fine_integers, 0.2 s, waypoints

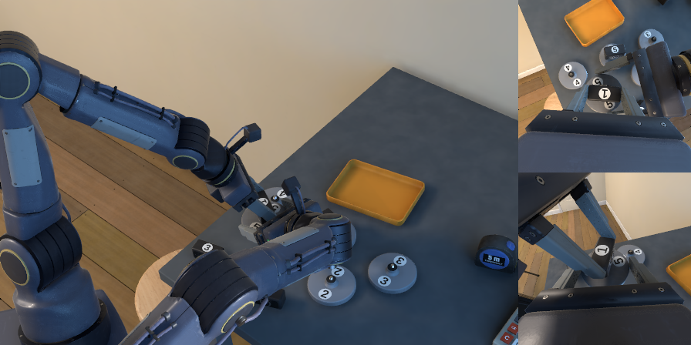R 459 260 968, -37 79 -48, 91 42 0, 89. L 456 264 1005, 49 7 -87, 13 -99 0, 59. Camera 357 -824 2162, 7 71 -70, 97 -20 -11
45897,25984,96781,-11544,-18140,-6821,8921,45588,26440,100499,-29988,-1956,-7904,5920

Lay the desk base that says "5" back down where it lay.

45871,25935,96897,-11519,-18112,-6848,7300,45600,26502,100494,-28545,-6433,-7597,4726
